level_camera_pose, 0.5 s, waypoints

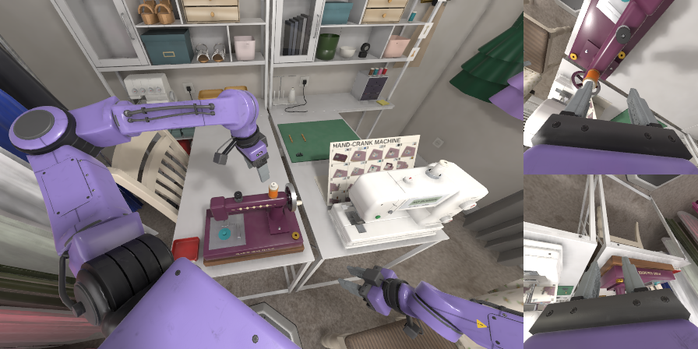R 261 598 128, -40 81 44, -74 0 -67, 40. L -12 386 373, 19 98 7, -56 5 83, 63. Base. Camera 719, 0 74 68, 100 0 0
R565649282460581544426500433040 L497597343519598507444505583063 B500500500

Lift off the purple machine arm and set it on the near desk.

L501606336534594505485500599063
